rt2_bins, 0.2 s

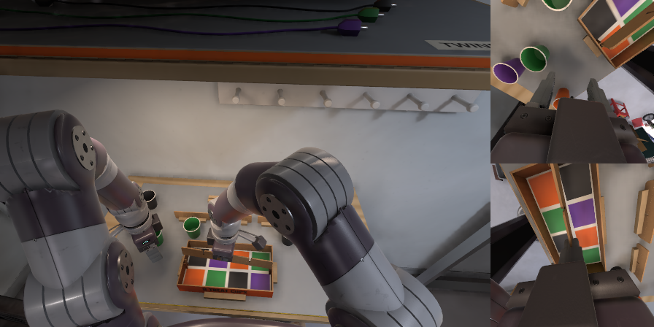R 319 78 110, -2 5 -100, 100 -8 -2, 2. L 324 288 129, 0 0 -100, -82 -57 0, 62. Base. Camera 24 7 766, 72 4 -70, 6 -100 0

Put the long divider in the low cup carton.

0 127 130 123 122 126 138 254 128 128 128 128 128 128 86 128 128 128
